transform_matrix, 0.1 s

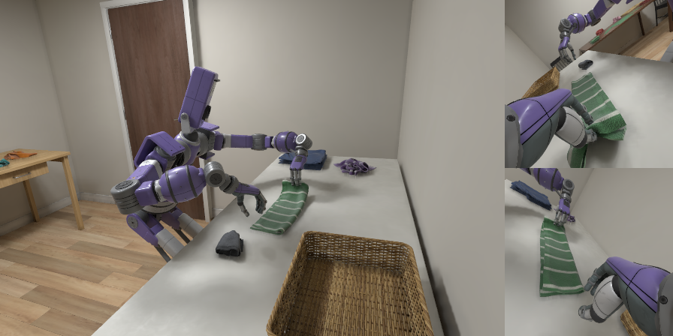R 514 -259 902, 13 12 -98, 70 70 17, 29, tips 15 25 125, 21 69 125, 4 69 125, -13 70 122. L 571 197 852, -1 -9 -100, 6 99 -9, 2, tips 15 -36 125, 22 -55 126, 1 -53 125, -13 -47 122. Base. Camera 893 -1225 1393, -34 89 -30, 94 34 -5
right matrix: -0.707 0.696 0.126 0.514 0.707 0.697 0.121 -0.259 -0.003 0.175 -0.985 0.902; gripper: 0.029; thumb: 0.015 0.025 0.125; index: 0.021 0.069 0.125; middle: 0.004 0.069 0.125; ring: -0.013 0.070 0.122
left matrix: -0.998 0.056 -0.008 0.571 0.056 0.994 -0.088 0.197 0.003 -0.089 -0.996 0.852; gripper: 0.002; thumb: 0.015 -0.036 0.125; index: 0.022 -0.055 0.126; middle: 0.001 -0.053 0.125; ring: -0.013 -0.047 0.122
base: 0.000 0.000 0.000

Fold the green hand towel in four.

right matrix: -0.707 0.696 0.126 0.514 0.707 0.697 0.122 -0.260 -0.003 0.175 -0.985 0.902; middle: 0.004 0.068 0.125
left matrix: -0.998 0.056 0.000 0.571 0.055 0.995 -0.080 0.190 -0.004 -0.080 -0.997 0.871; gripper: 0.000; thumb: 0.021 -0.077 0.102; index: 0.019 -0.030 0.113; middle: 0.005 -0.040 0.119; ring: -0.012 -0.047 0.122
